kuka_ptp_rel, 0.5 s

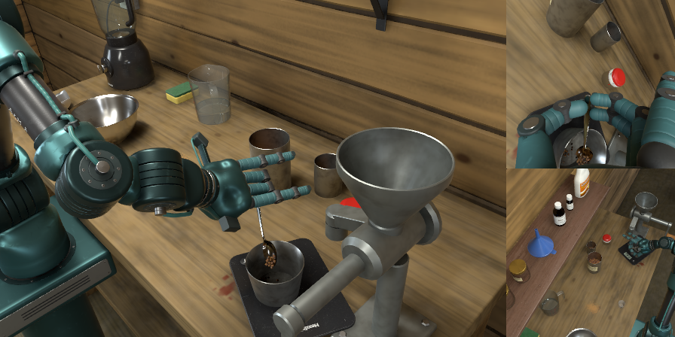R joints 84 24 112 -60 26 -14, 335 -439 146, 77 8 -63, 55 -58 60, 2, tips 0 -14 129, 35 92 138, 12 7 130, -12 6 130, -35 92 138. Camera -78 -937 663, 52 63 -57, 74 -67 -7

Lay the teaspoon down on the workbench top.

PTP_REL {A1 5.50, A2 3.18, A3 9.26, A4 -8.24, A5 -14.31, A6 -9.59}
GRIP(0.0)
